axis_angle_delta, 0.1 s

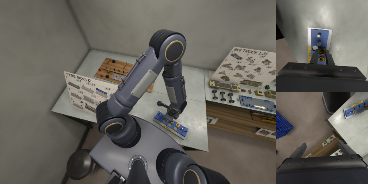R 331 -431 1157, 1 0 -100, 29 96 0, 110. L 305 -17 842, 0 0 -100, 100 1 0, 23. Base. Head 35 61. Camera 26 35 1575, 39 27 -88, 57 -82 0

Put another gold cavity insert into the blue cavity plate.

right position: 0.0 0.0 0.0; rotation: -1.00 0.04 0.04 0.1
left position: 0.0 -0.1 -0.2; gripper: 0.0
base: 0.0 0.0 0.0
head: -0.1 -0.1
